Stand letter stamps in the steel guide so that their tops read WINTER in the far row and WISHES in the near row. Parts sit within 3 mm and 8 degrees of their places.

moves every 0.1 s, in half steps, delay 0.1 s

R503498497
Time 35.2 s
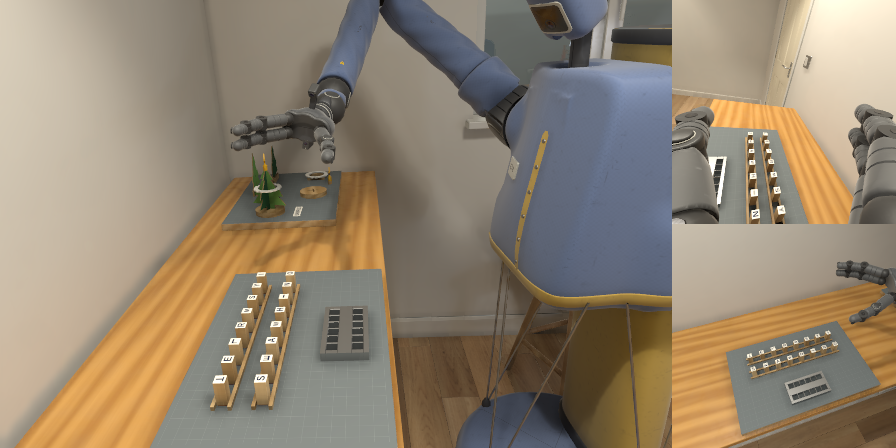C522 R470551480468510406406481530153t500408677i515590678m485590678e528473641

B500503500
B499510498
B498520496
B496530495
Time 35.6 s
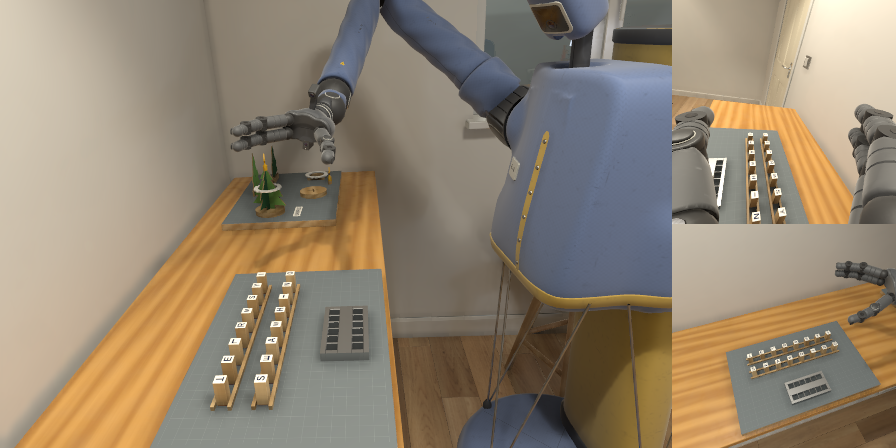C522 R471551477467510406407481531153t500408677i515590678m485590678e529473636

B495539494
B495547493
B495554491
R500498500 B494559490
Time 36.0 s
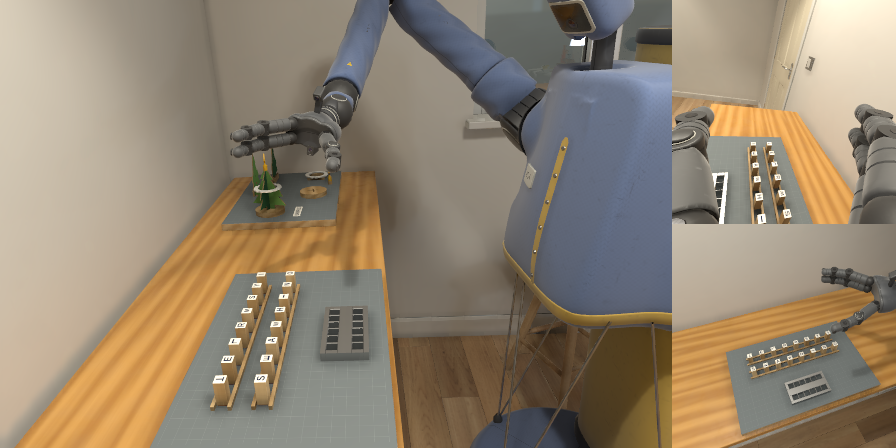C522 R473551460465510407407481533153t500408677i515590678m485590678e535473619

B493564490
B493567490
B493567489
B493567489
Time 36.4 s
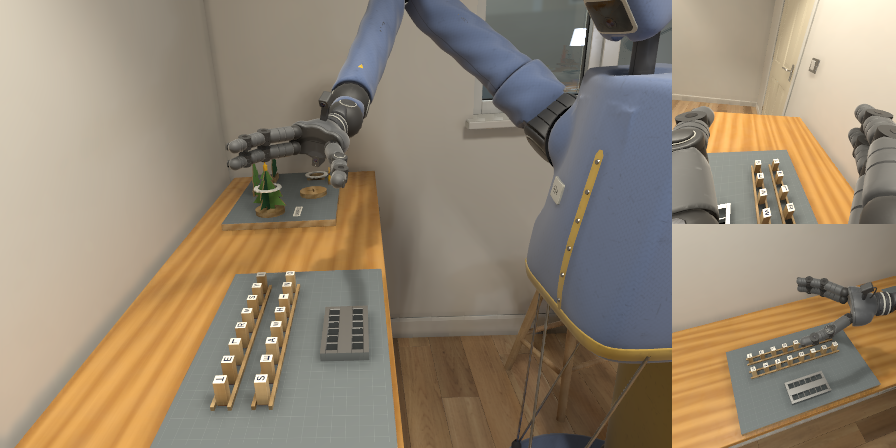C522 R476551437462510408408481536153t500408677i515590678m485590678e543473594

B493565489
B493561490
B494556491
B495550492
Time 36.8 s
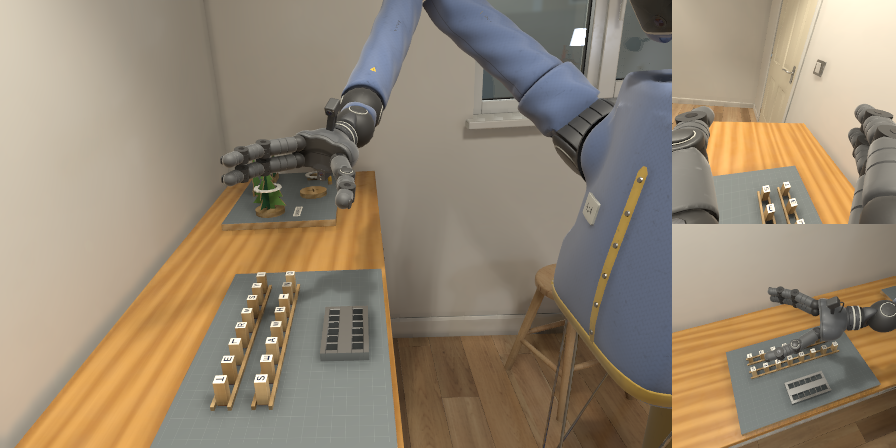C522 R479551416459510409410481538153t500408677i515590678m485590678e550473571

B496542493
B496533495
B497523497
B498513498
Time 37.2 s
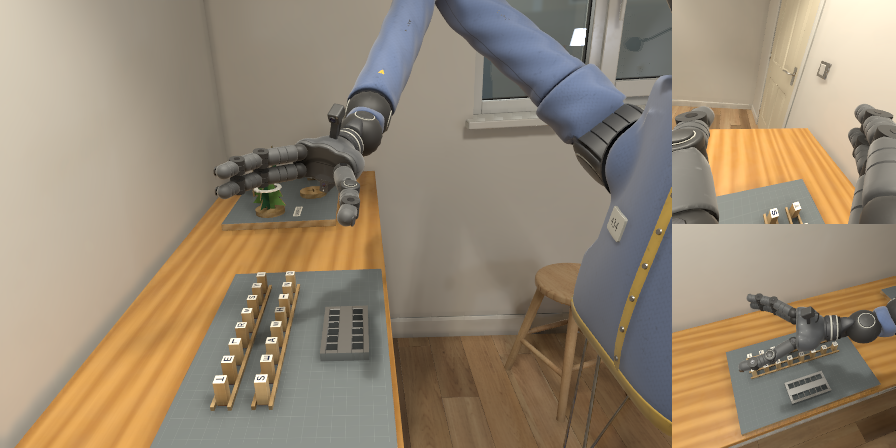C522 R479551403458510410410481540153t500408677i515590678m485590678e554473558

hold
hold
hold
hold
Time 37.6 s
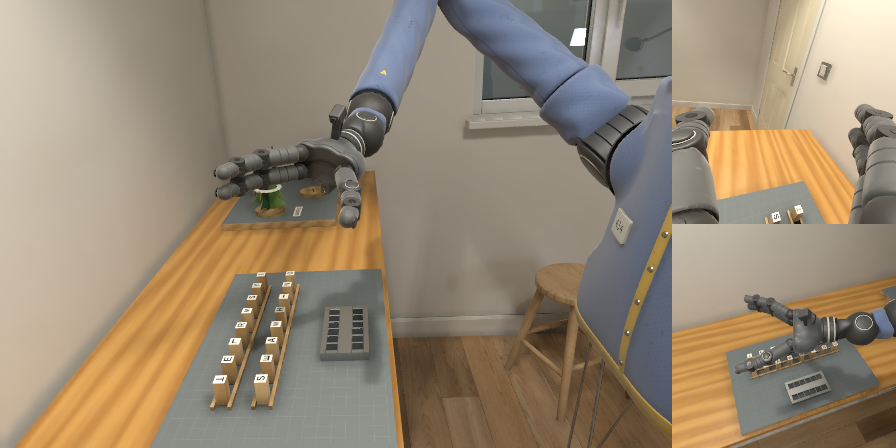C522 R479551403458510410410481540153t500408677i515590678m485590678e554473556

R498500501494502481500t500502500i500498500m500498500e500532534
R492502509487504460500t500511500i500489500m500489500e502562565
R487504519483504447500t500512500i500488500m500488500e500582580
R486504521481506439500t500511499i500489499m500489499e501594582
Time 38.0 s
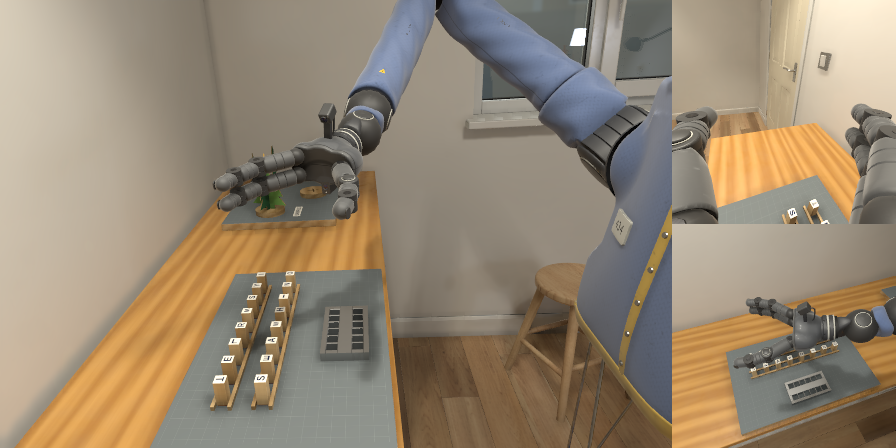C522 R478552405459513410410508543141t500417677i515580679m485581679e554484567

R482506523479508429500t500508499i500490499m500490499e500606580
R481510525476510419500t500506500i500489500m500489500e504578558
R479512528475514414500t500506500i500488500m500488500
R481510525476518411500t500506500i500488500m500488500
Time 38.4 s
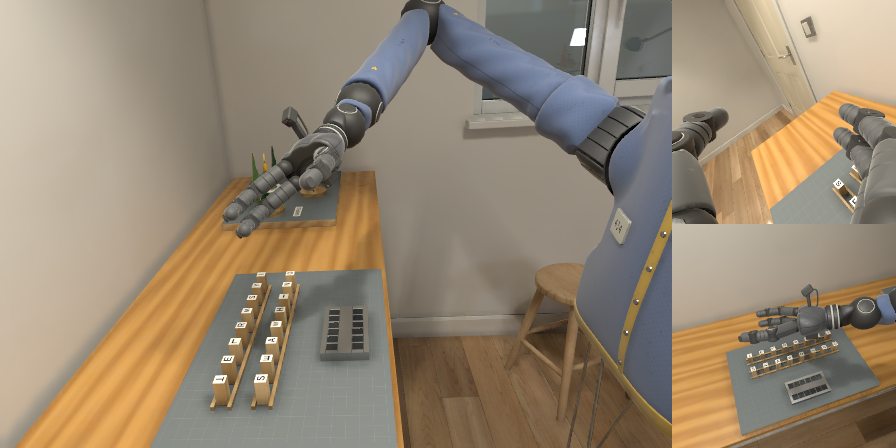C522 R473555411462521410435563542119t500426677i515568678m485568678e554499579

R481514525478520411500t500507500i500488500m500488500e511510515
R479516528476520411500t500508500i500488500m500488500e510508512
R480516529477524413500t500508500i500488500m500488500e507512510
R482516529478526412500t500509500i500488500m500488500e506514513
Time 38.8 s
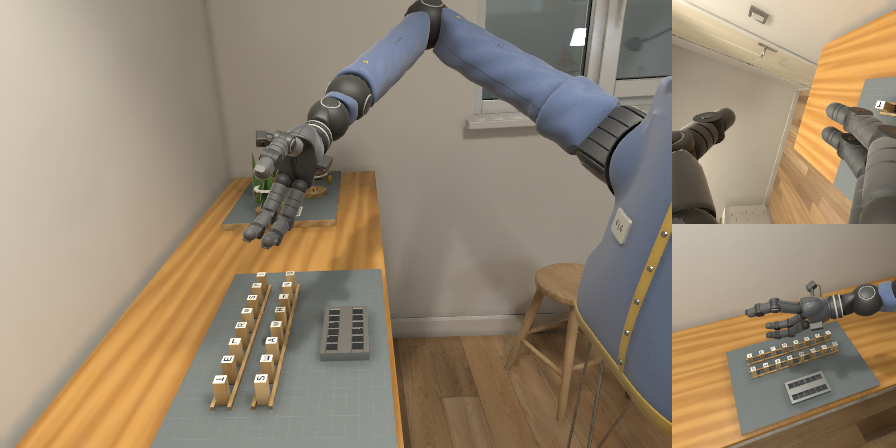C522 R468559417465530411497594533096t500435677i515553678m485553678e556501582

R483516526480528412500t500509500i500488500m500488500e504512511
R485518526480530412500t500510500i500488500m500488500e502514508
R485516526481532414500t500510500i500488500m500488500e502514508
R485516526483534413500t500510500i500488500m500488500e501514508
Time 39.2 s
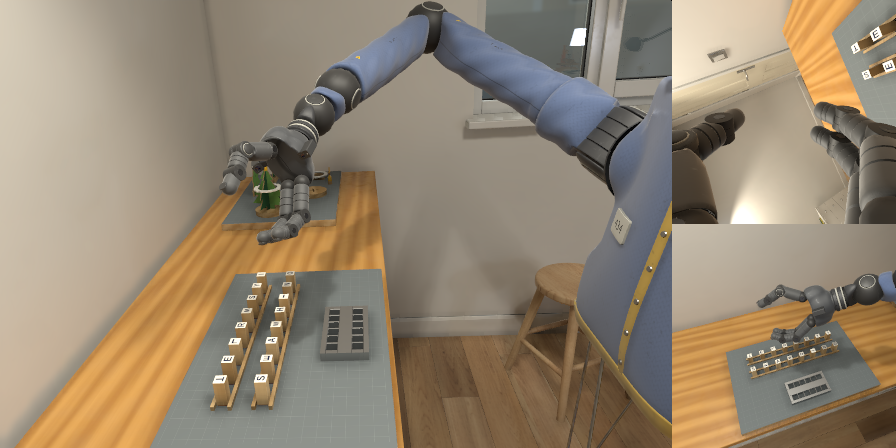C522 R465563424469539413562577513070t500447677i515539678m485539678e557504583

R487516525483536415500t500512500i500488500m500488500e498512507
R489518525483538415500t500512500i500488500m500488500e497512505
R487518525486540416500t500512500i500489500m500489500e497512505
R489518525486542416500t500512500i500495500m500495500e495514504
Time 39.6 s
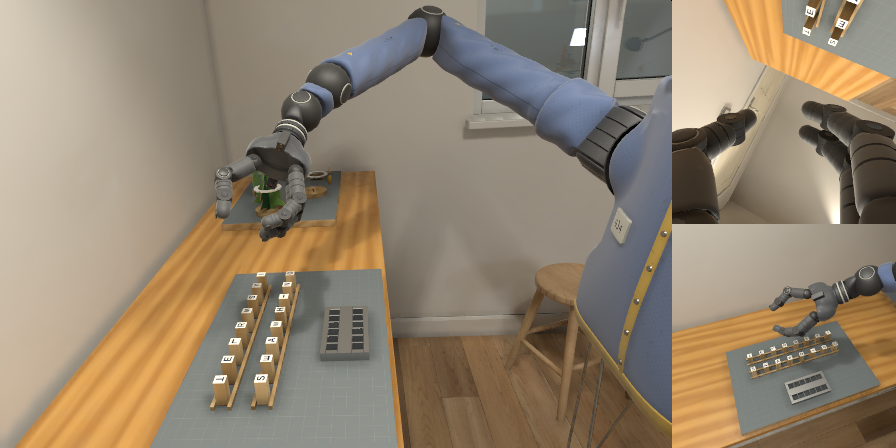C522 R461568430473548416596523483043t500461677i515525678m485525678e556506584

R489514525486544416500t500512500i500496500m500496500e495512504
R489514525488546418500t500513500e494510500
R488516523491548419500t500504499i500495499m500495499e491510499
R488516521492550421500t500502500i500499500m500499500e489512497
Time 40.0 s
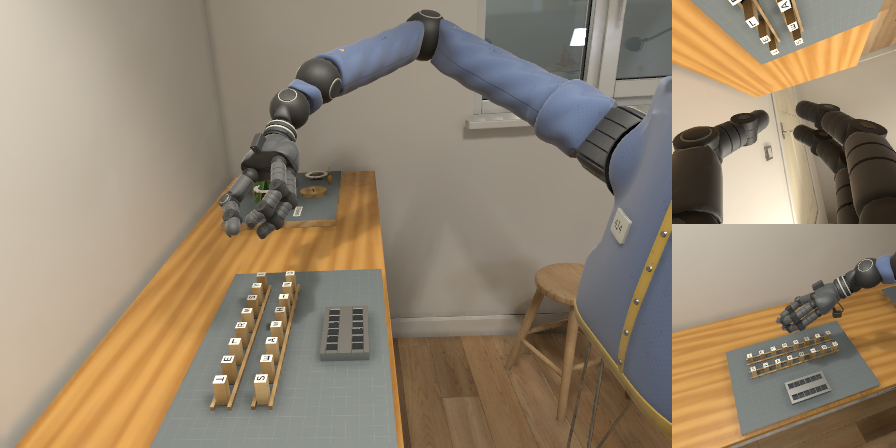C522 R458572436478556420579463452025t500474677i515521678m485521678e555508584

R488516521492552421500t500504499i500497499m500497499e489510497
R486516521492554423500t500512497i500493498m500493498e486510496
R486516521493554425500t500501500i500501500m500501500e484512495
R486520521495556424500t500499501i500503501m500503501e481512492
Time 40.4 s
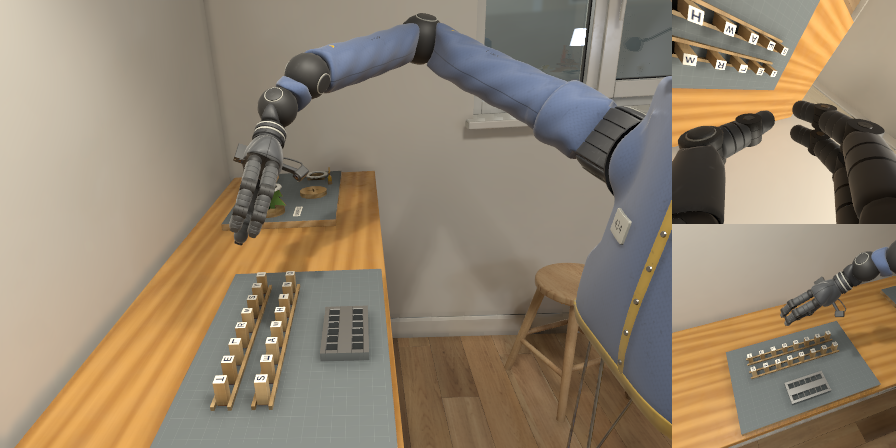C522 R455577441482563425521428434014t500481675i515517677m485517677e552510583

R485522519495558426500e480512490
R483524518496560428500e477514488
R481528521498560429500e475516487
R479532521499562431500e472518486
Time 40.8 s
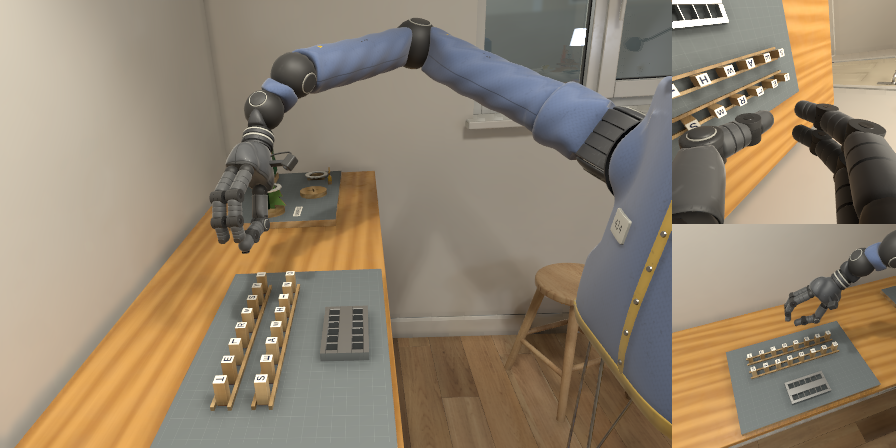C522 R451583446487570430452434442022t500477677i515521678m485521678e547512580

R479544519500560435500e470522486
R482554516500556441500e471528488
R489552512502540460500
R495542506502522479500
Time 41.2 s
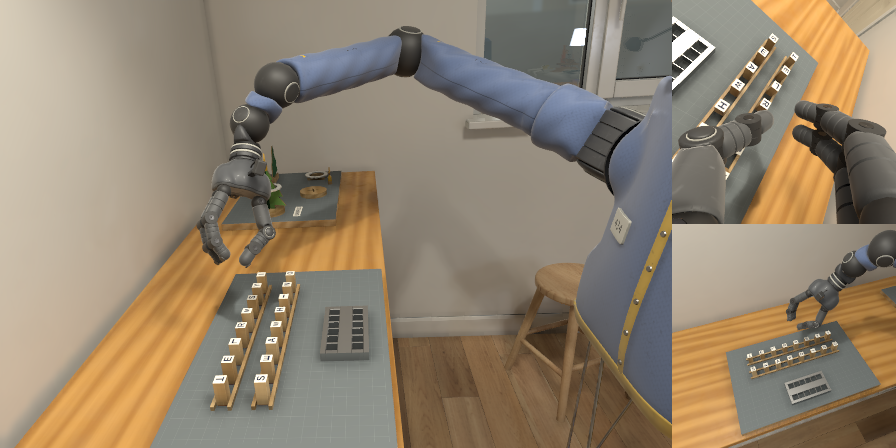C522 R447594451491575435412464470022t500477677i515521678m485521678e541517578

R501522502
hold
hold
R501498497
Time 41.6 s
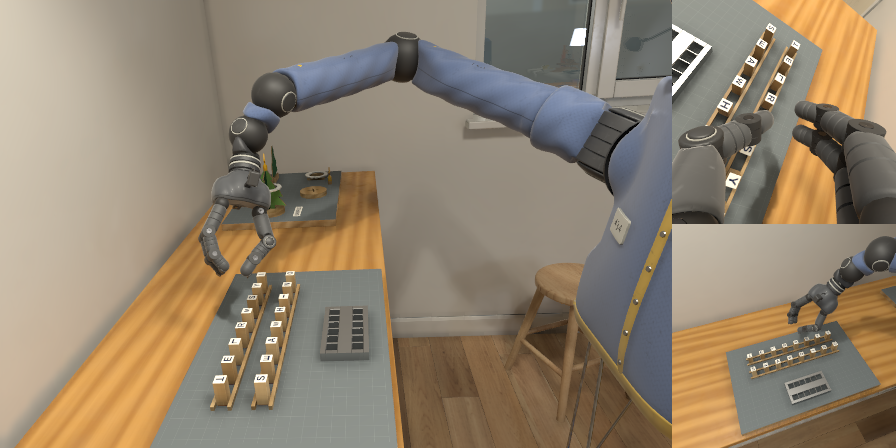C522 R447597451492576435410467473022t500477677i515521678m485521678e541519578

hold
R501498497
R503496495
R505494494
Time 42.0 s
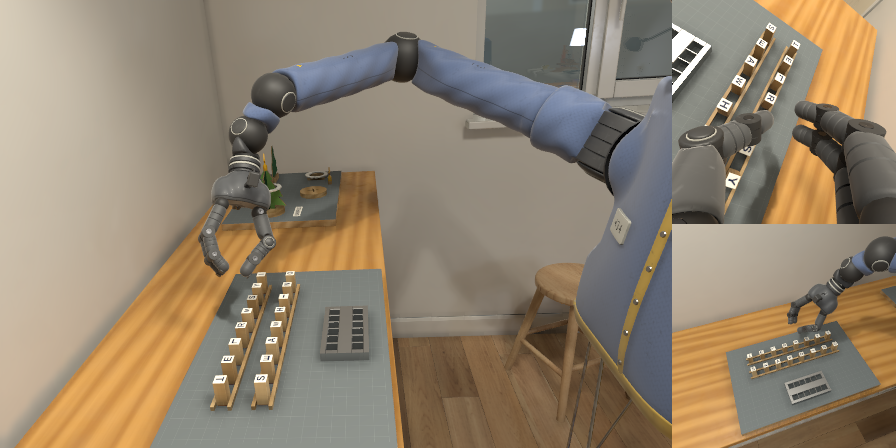C522 R447597451492576435410467473022t500477677i515521678m485521678e541519578

hold
hold
hold
R504514486
R506532473
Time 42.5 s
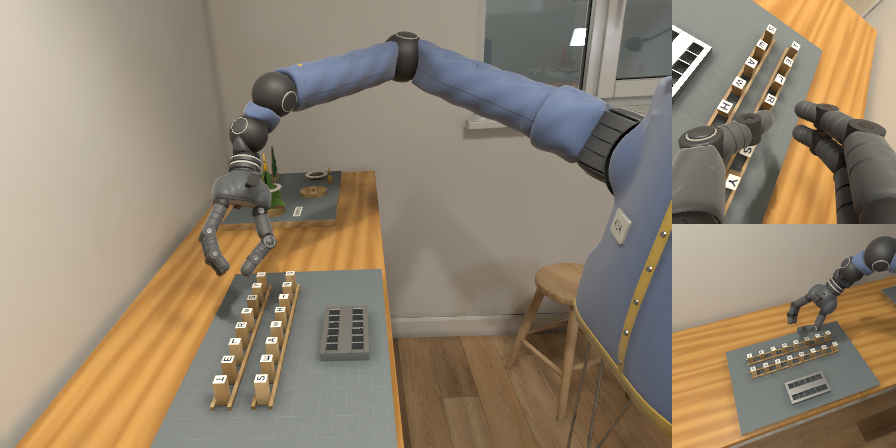C522 R447597450492576435410467473022t500477677i515521678m485521678e540519577

R509540462500502500500e479518488
R513538456
R515536453
R514538458
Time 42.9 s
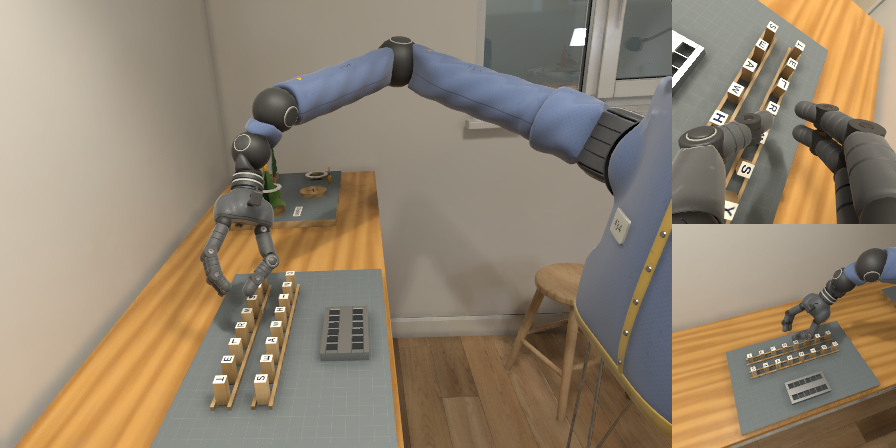C522 R449606442491576436410467473022t500477677i515521678m485521678e535523574

R511538467499502498500
R507536477e485520492
R505530488e491516497
R503522495e497514503
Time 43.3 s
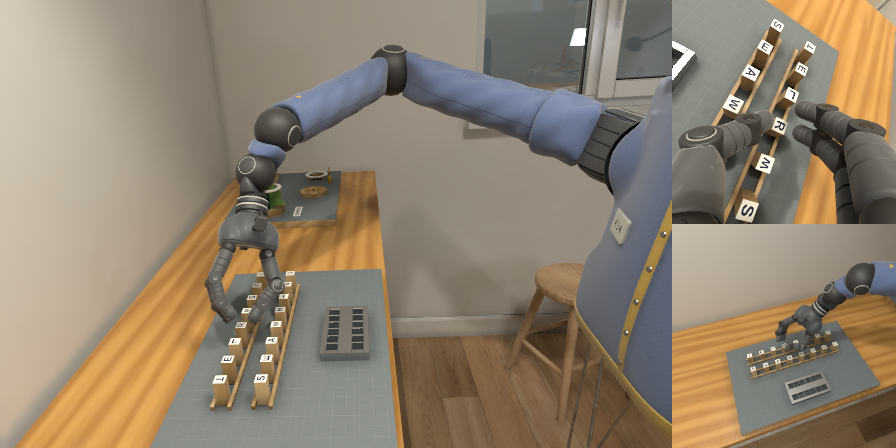C522 R451615436491576435409468474022t500477677i515521678m485521678e532527572

R502518499t500503499i500497499m500497499
R502512499t500503500i500498500m500498500
R501504497t500503499i500498499m500498499
Rt500503499i500498499m500498499
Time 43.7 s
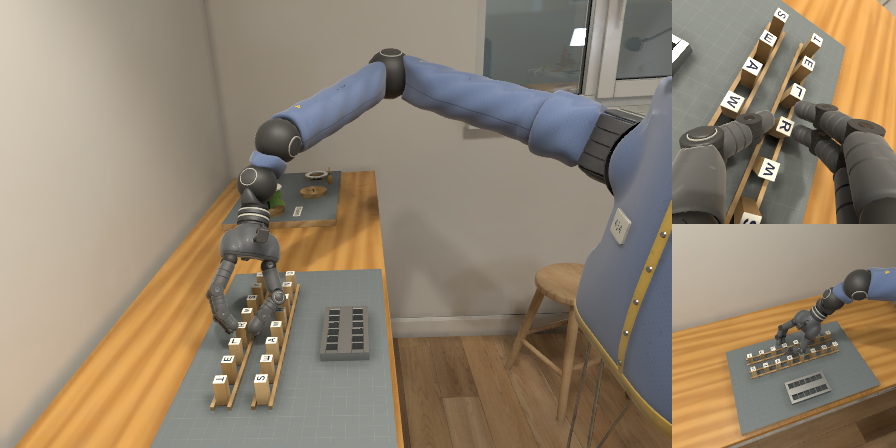C522 R451619436491576435409468474018t500479676i515519678m485519678e531528572

Rt500501500i500499500m500499500
Rt500502500i500499500m500499500
Rt500503501i500497501m500497501
hold
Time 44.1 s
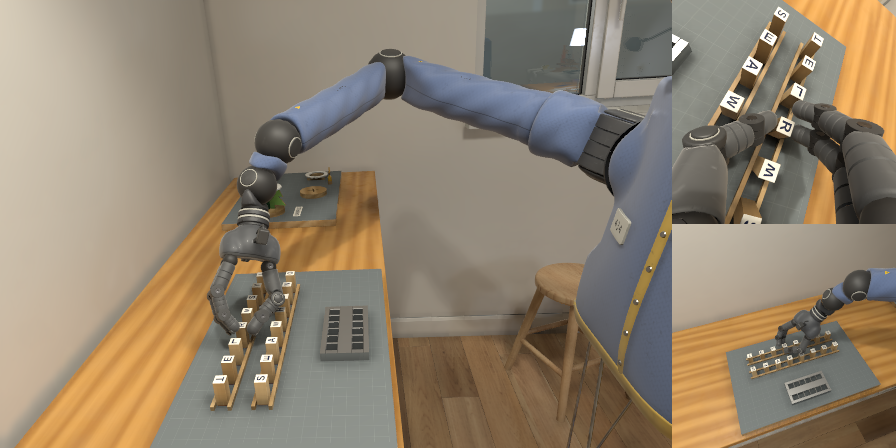C522 R451619436491576435409468474014t500482676i515518677m485518678e531528572

Rt500500501i500496501m500496501
Rt500501499i500500499m500499499
Rt500503498i500500499m500498498
hold
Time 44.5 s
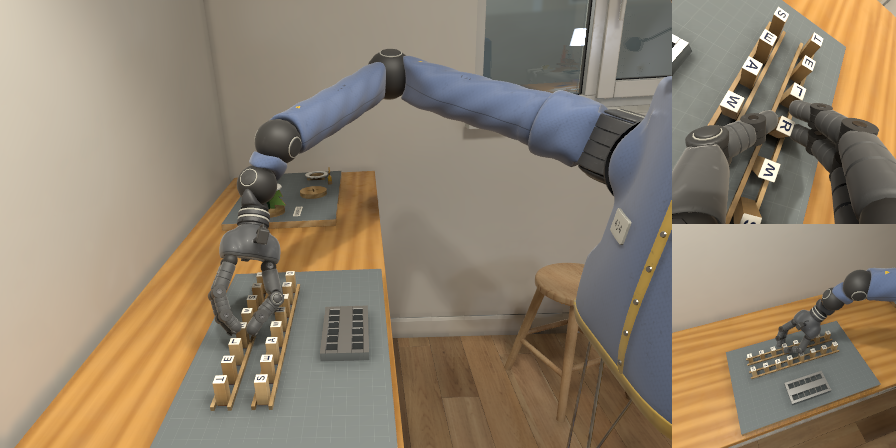C522 R451619436491576435409468474012t500482676i515515677m485517678e531528572

Rt500504499i500498500m500496499
hold
hold
R502480499
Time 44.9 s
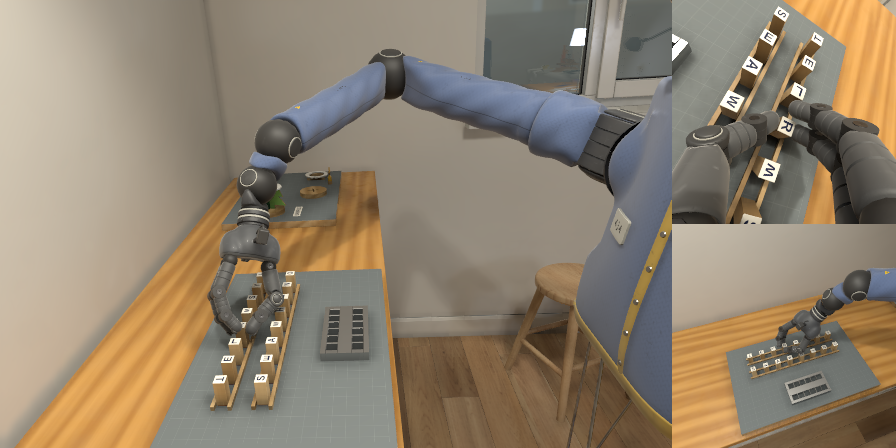C522 R451619436491576435409468474010t500484676i515514677m485518678e531528572

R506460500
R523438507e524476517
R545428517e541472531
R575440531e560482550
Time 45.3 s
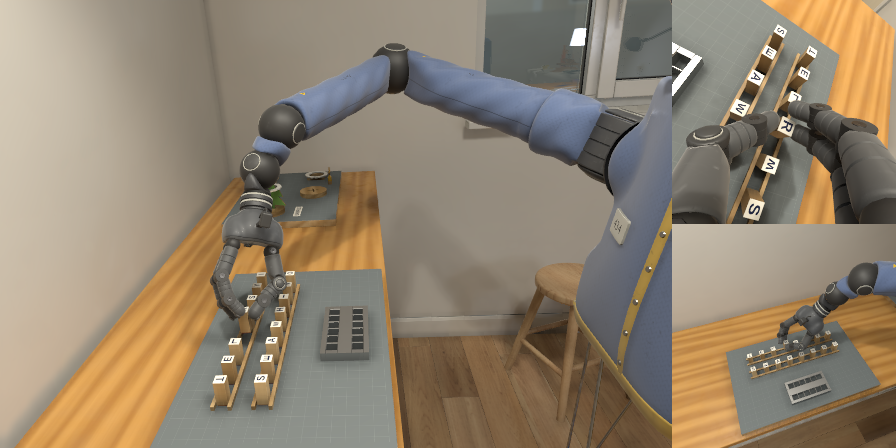C522 R456607438491576435409467474010t500484676i515514677m485518678e537523576

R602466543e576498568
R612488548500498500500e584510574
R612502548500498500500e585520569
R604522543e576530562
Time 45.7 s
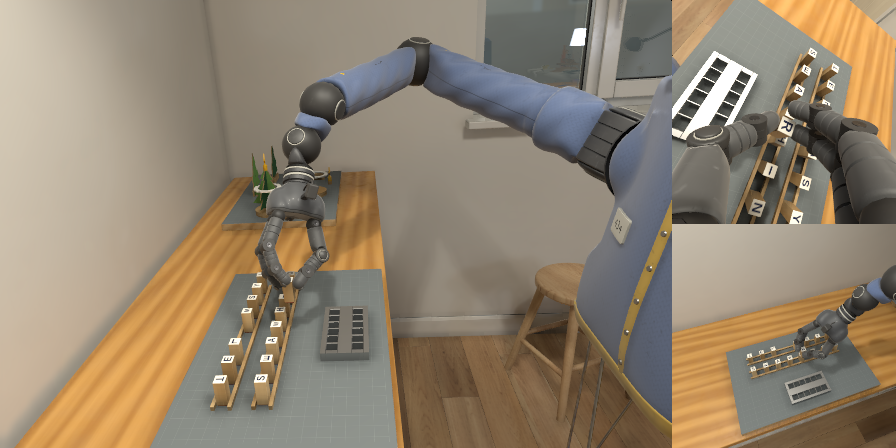C522 R478604449490575435409466474010t500484676i515514677m485518678e554524591

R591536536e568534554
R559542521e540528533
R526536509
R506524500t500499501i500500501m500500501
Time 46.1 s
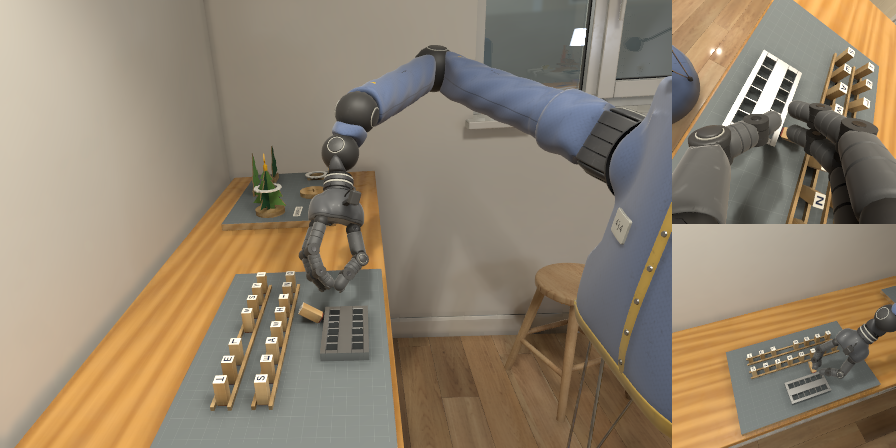C522 R491611454490575435409466474005t500486675i515513677m485514677e563529598

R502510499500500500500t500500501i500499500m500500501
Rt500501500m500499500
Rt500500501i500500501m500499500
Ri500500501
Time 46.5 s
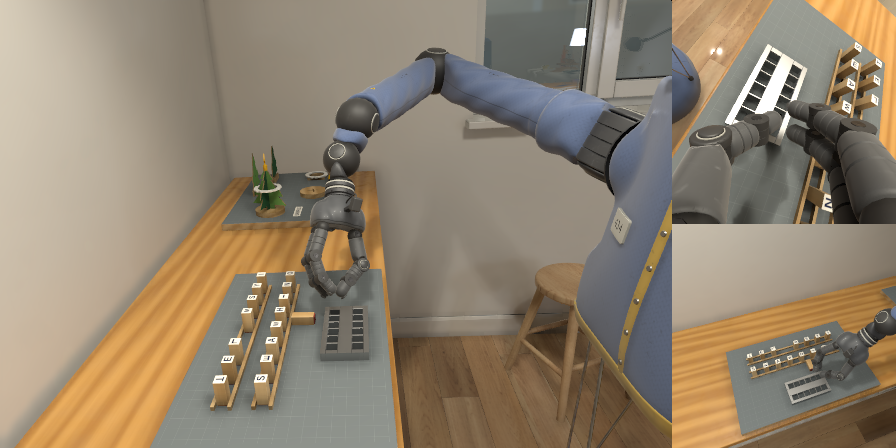C522 R492613455490575435409466474005t500486676i515513678m485513678e564530599

R499496498502496499500
R495492497504484501500
R488488495509468501500t500495499i500505499m500505500
R479488494517444501500t500491499i500509499m500509500e424472445
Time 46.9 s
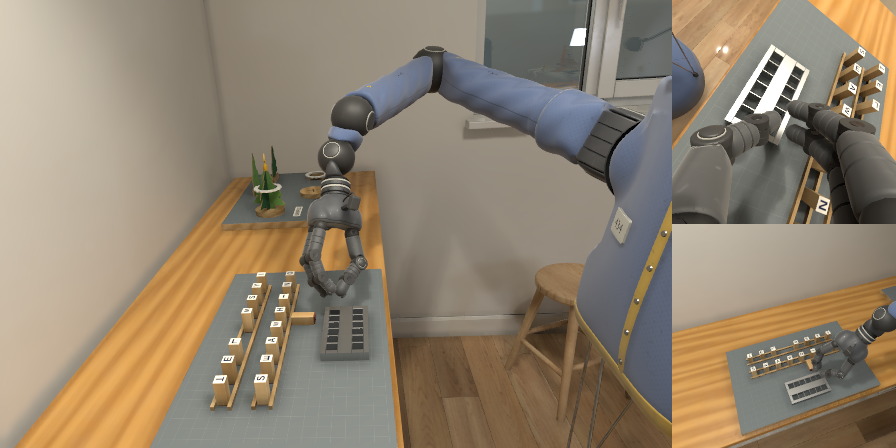C522 R490612455498577437414467462007t500484677i515514678m485514678e559528595

R472490492522426503500i500509500e392478417
R472494490523424505500t500495500e387476404
R475496489519428508500e403446392
R478496490518426511500
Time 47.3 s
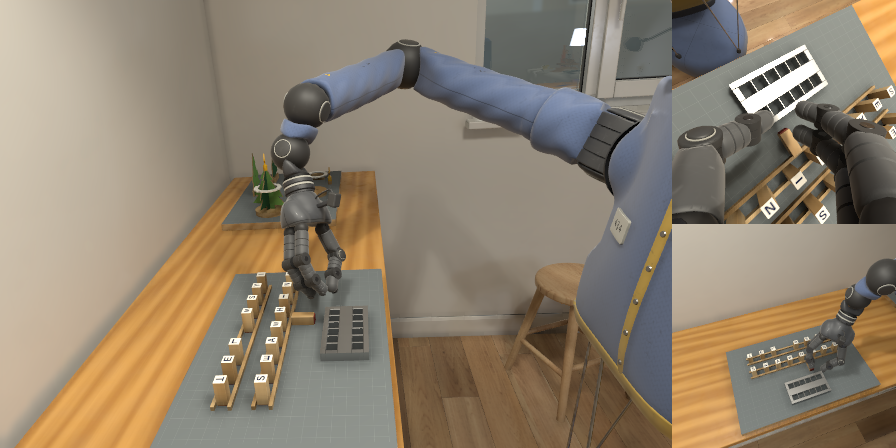C522 R485612454525586455448472419023t500477676i515522678m485522678e538520575

R476496491519422515500
R476500491519420519500e437406363
R474506491516416522500e454410368
R477512495513422521500e467430389
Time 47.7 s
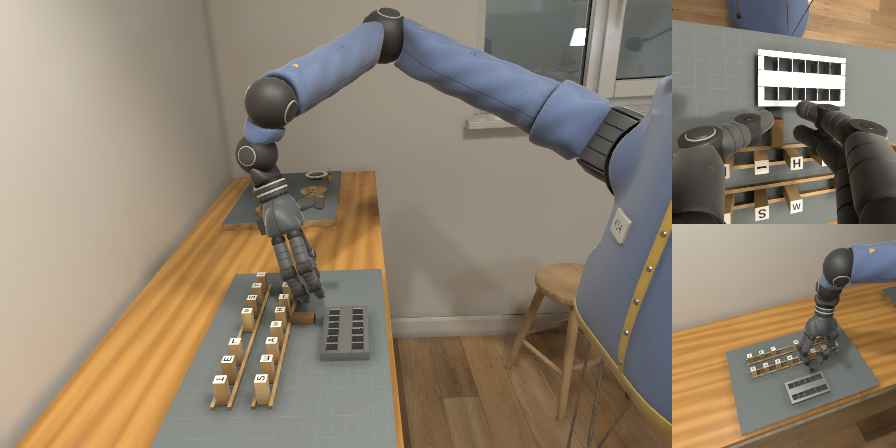C522 R479613453531593482507479402023t500477676i515522678m485522678e525501548

R486522496509448516500e478464429
R493524498505474509500e485492467
R498516501e492504488
R500504500501498502500
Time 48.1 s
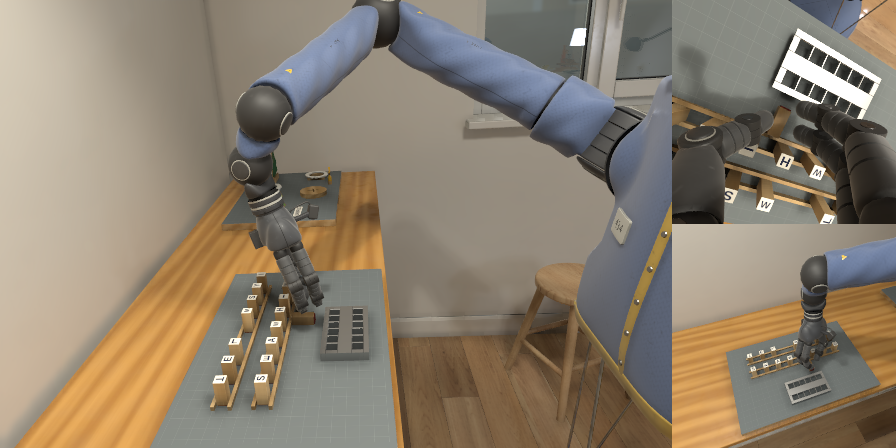C522 R477617453528596493533484407023t500477676i515523678m485522678e522496538

R501496497
hold
hold
hold
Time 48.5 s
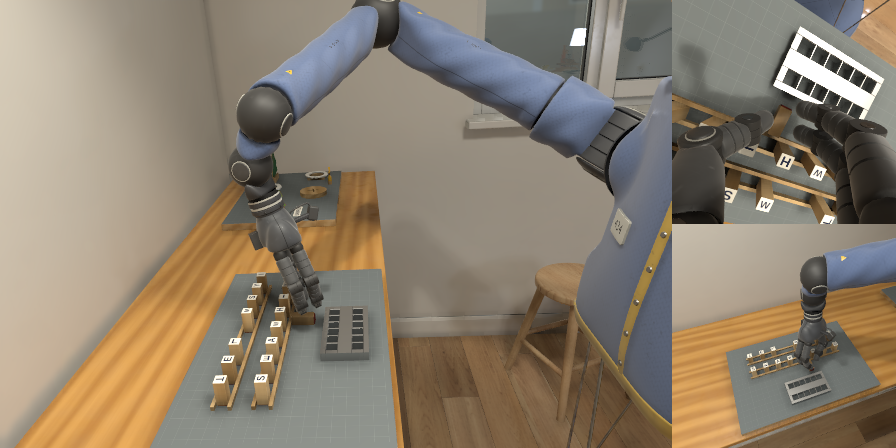C522 R477617453527596493533484407023t500477676i515523678m485522678e522496538

R502498499
hold
hold
R504512499499500498500
R504524499501498496500
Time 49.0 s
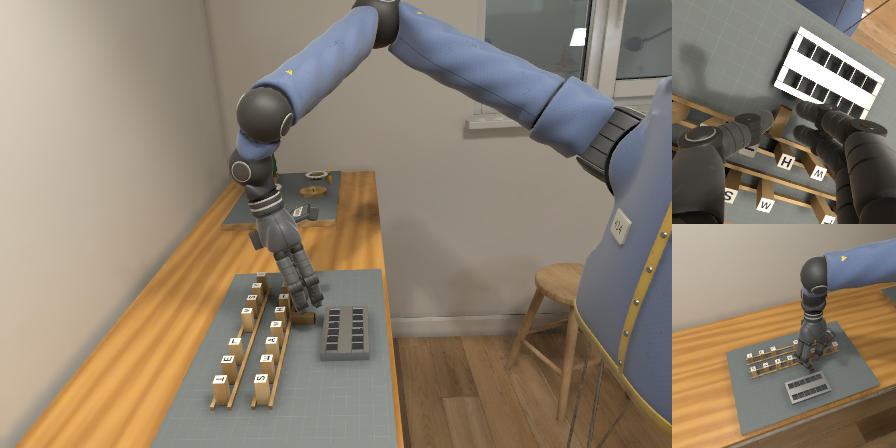C522 R477618453528596493533484407023t500477676i515523678m485522678e522497539

R502528499
R499522498t500502500i500497500m500497500
R501516497i500497499m500498499
R504510499i500497500m500498500
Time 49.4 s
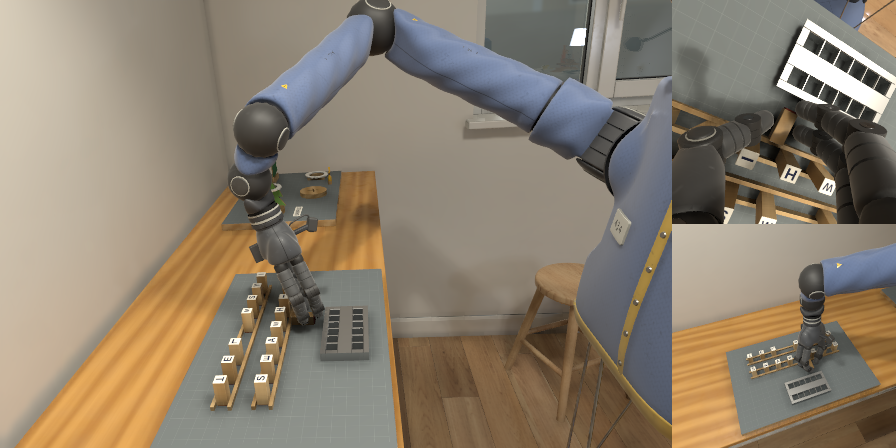C522 R477623454530595494534484407022t500477676i515521678m485521678e520500538

Rt500502500i500498500m500499500
Rt500502500i500498500m500499500
R501500497i500498499m500498499
Rt500502499i500498499
Rm500498500
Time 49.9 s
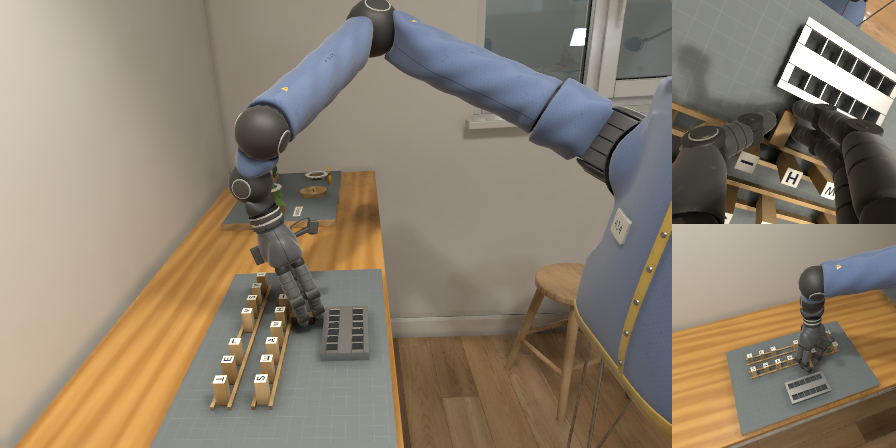C522 R477624454529595494534484407016t500480676i515518678m485519677e520500538

hold
Rt500501500i500499500
hold
Rt500500501
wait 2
Rt500501500i500498500m500499500
Rm500498500
hold
Rt500501500
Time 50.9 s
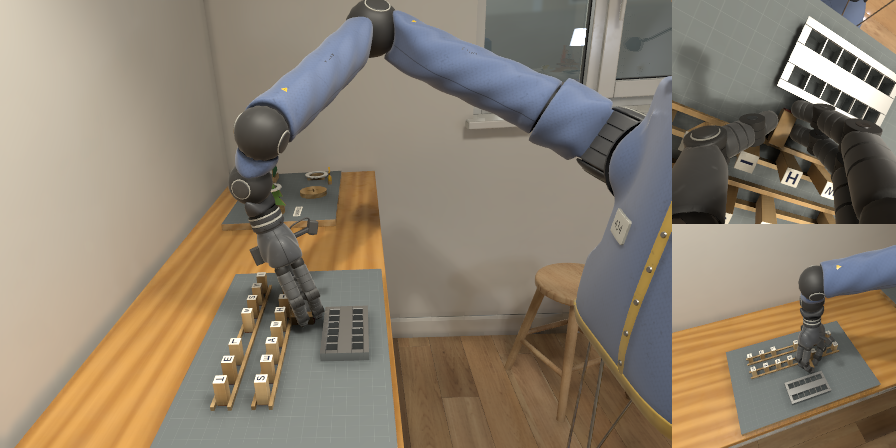C522 R477624453529595494534484407013t500482676i515517678m485517678e519501538

Rt500502500
R501492497i500498499
R502480499m500498499
R504464501500506500500i500498500e513484506
R515446514500528500500e530488543
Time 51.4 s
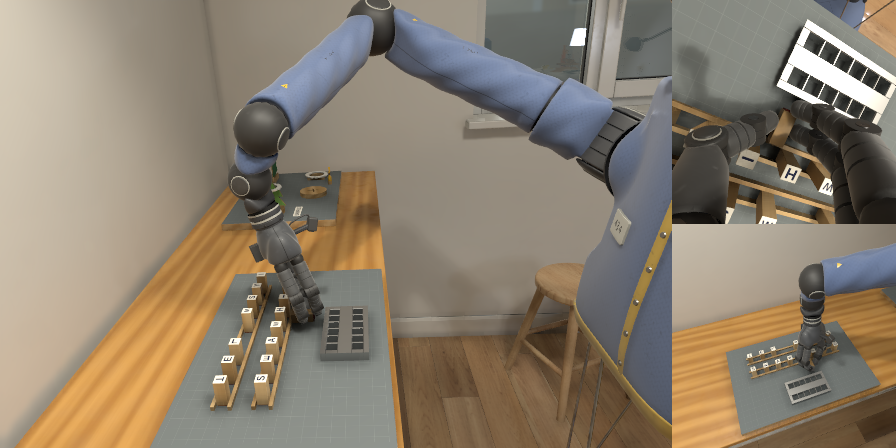C522 R477621454529595493532484407012t500482676i515516677m485517678e521498538

R524438530501552502500e550502585
R533454544501570502500i500499500e562524615
R537478549500580500500e566544622
R537494549500584500500e572554620
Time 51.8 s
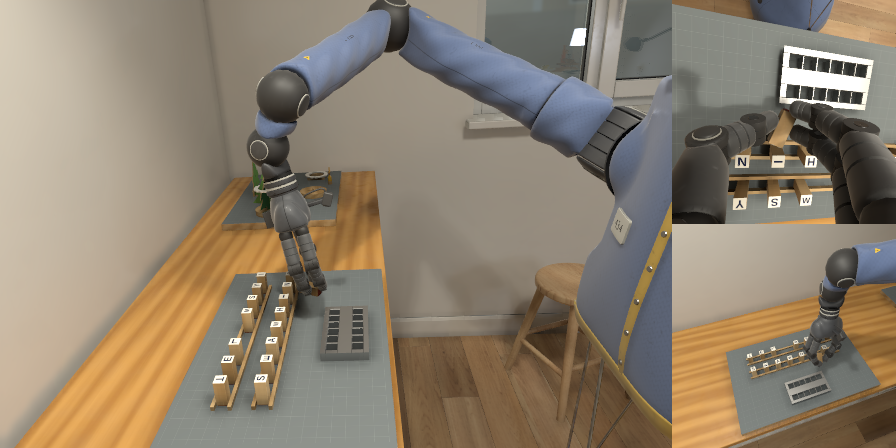C522 R483611462521596481484484402012t500482676i515515678m485517678e534502561

R536504547500586500500m500498500e576556612
R535518545500582500500t500502499i500499500e571558599
R532532540499574498500m500497500e562556583
R521540527499548498500m500497499
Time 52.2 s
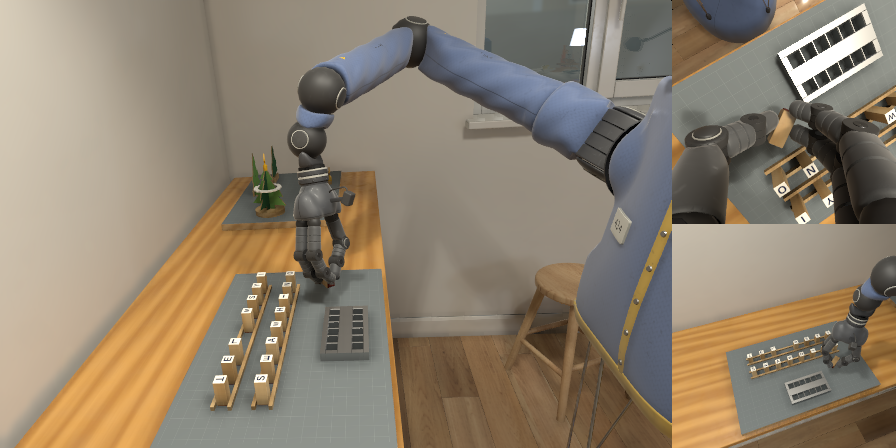C522 R490616472507596472431484429011t500483676i515515678m485517678e549513582

R509540510500520500500
R502524499500506500500
R501506497
hold
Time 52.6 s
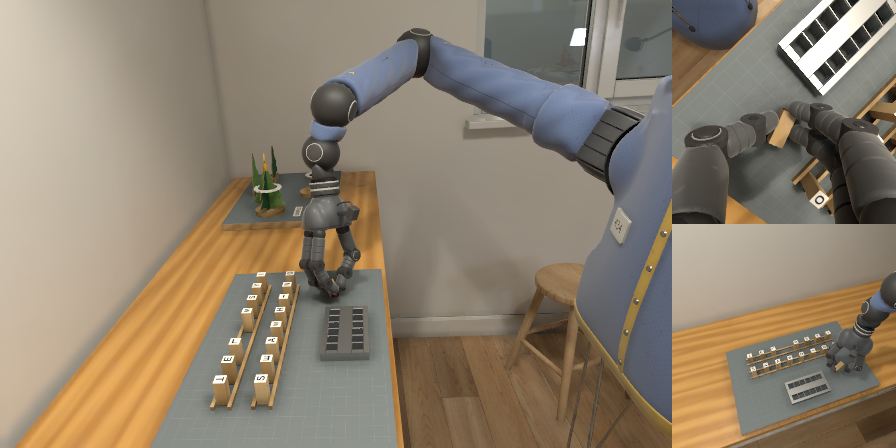C522 R491621474504596471425484436011t500482676i515515678m485517678e550518585

hold
R502504499
R502510499
R501510497
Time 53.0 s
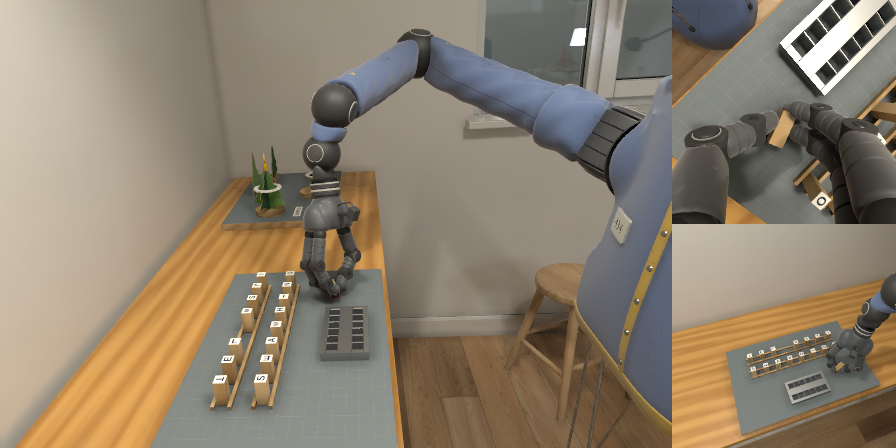C522 R491623474504596471425484436011t500482676i515515678m485517678e550518585

R503506497503500501500m500498500
Rt500501500m500499500
Rt500499500i500501500m500501500
Rt500498500i500503500m500502500
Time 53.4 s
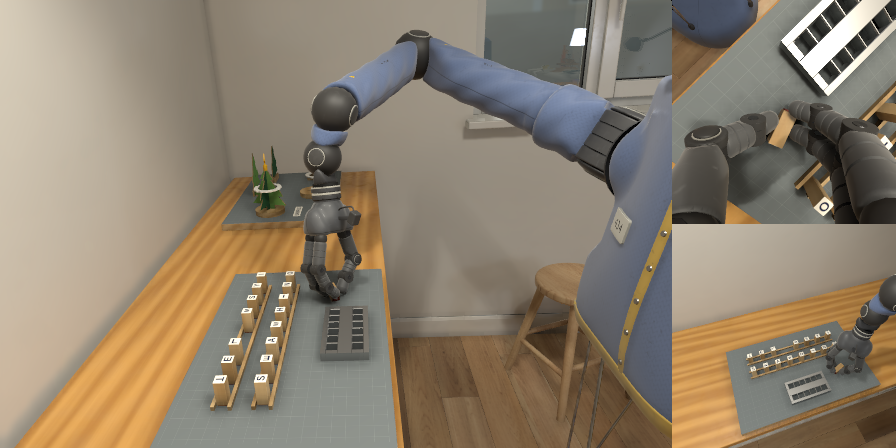C522 R491624474504596472425485436012t500482676i515515678m485517678e549519585

Rt500496500i500504500m500504500
Rt500495500i500505500m500505500
R501498497i500506500
Rt500497501m500503500
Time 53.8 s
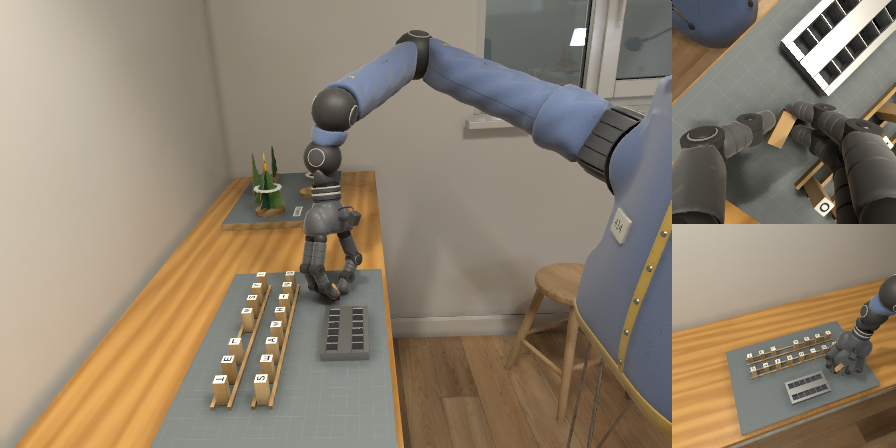C522 R491624474504596472425485436021t500478676i515520677m485522678e549519585

Rt500497501i500504501
hold
R502496499497500499500t500497501
R501490502491498497500
R500484506484496495500t500497500
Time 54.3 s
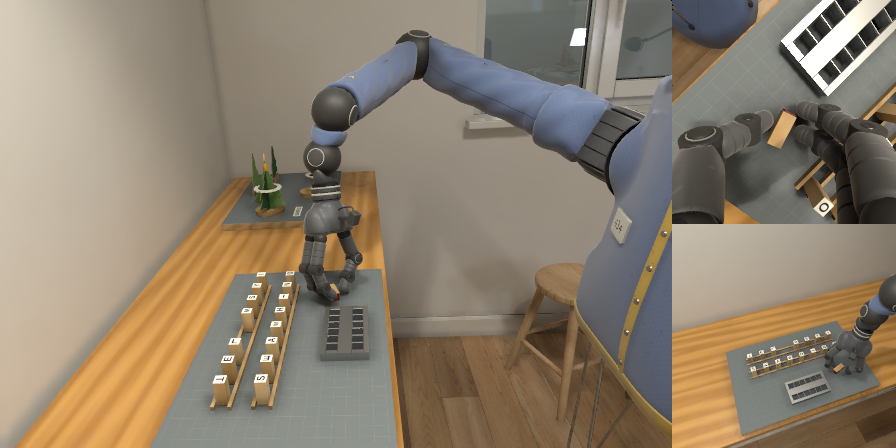C522 R491624474505596471425484436026t500475677i515523678m485523678e550520586

R497484509474498491500t500500499
R497488511470500491500e543542543
R496492514470500491500t500501500
R496494514470500491500
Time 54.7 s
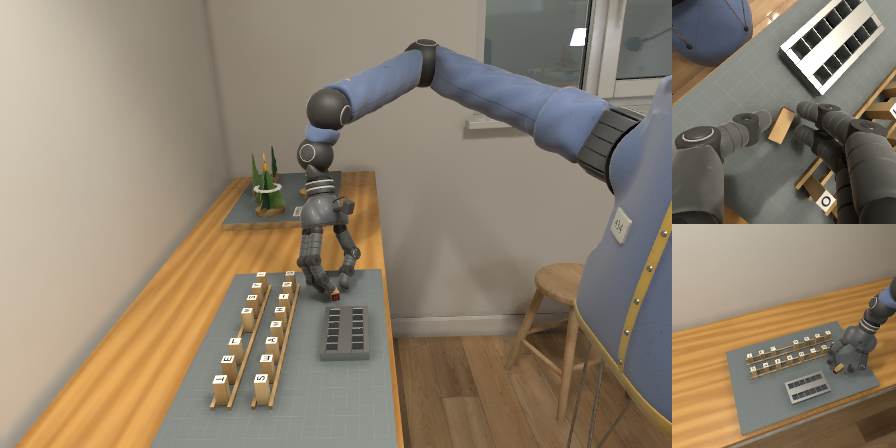C522 R490621476511588454424477439026t500475676i515523678m485523678e558527595

R496498514467500489500
R498502513468500491500
R499502511470500493500
R500502506474500491500
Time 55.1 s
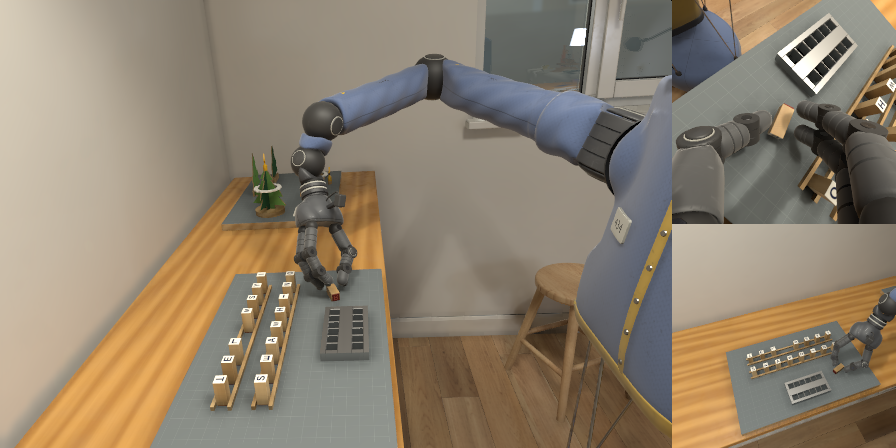C522 R489621479517574435423469445026t500475677i515523678m485523678e565538601

R499502503484500495500
hold
hold
hold
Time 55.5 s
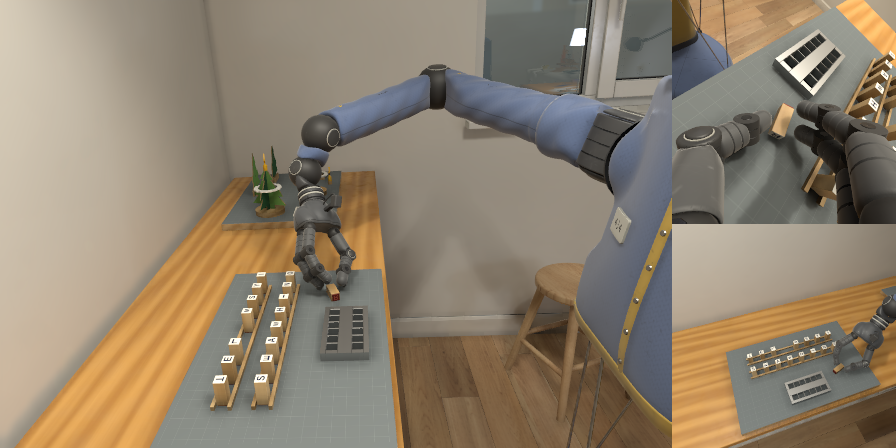C522 R489621479520567428422467448026t500475677i515523678m485523678e566541603

R503502501491504497500t500501500i500499500m500499500
R503508503481506493500t500504499i500497499m500497499
R504510505482504495500t500501500i500499500m500499500
R503508501489502497500t500504500i500497500m500496500
